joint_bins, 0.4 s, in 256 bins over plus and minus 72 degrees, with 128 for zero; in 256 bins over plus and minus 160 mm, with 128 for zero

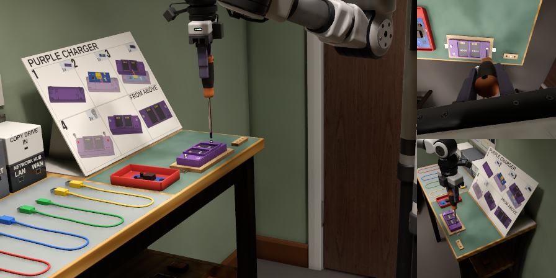R joints -57 108 77 127 67 89 -70, 596 -67 203, 0 -1 -100, -2 -100 1, 32. Torso joints 615. Camera 292 1515 518, 18 -94 -29, -98 -18 -5

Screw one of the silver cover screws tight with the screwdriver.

126 129 128 130 128 127 43 50 127
